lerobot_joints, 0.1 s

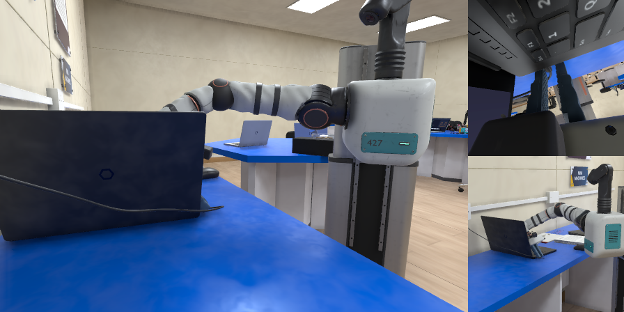R joints -38 104 67 -51 97 -155, 270 -414 21, -44 42 -79, -78 -62 9, 15. Torso joints 612. Camera 816 -148 237, -93 -32 -16, -33 95 1
{"j1.pos": -37.6, "j2.pos": 104.1, "j3.pos": 66.6, "j4.pos": -50.6, "j5.pos": 97.0, "j6.pos": -155.1, "grip.pos": 16, "t1.pos": 611.8}

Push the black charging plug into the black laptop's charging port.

{"j1.pos": -37.3, "j2.pos": 103.7, "j3.pos": 66.9, "j4.pos": -50.9, "j5.pos": 97.0, "j6.pos": -155.0, "grip.pos": 31, "t1.pos": 611.8}
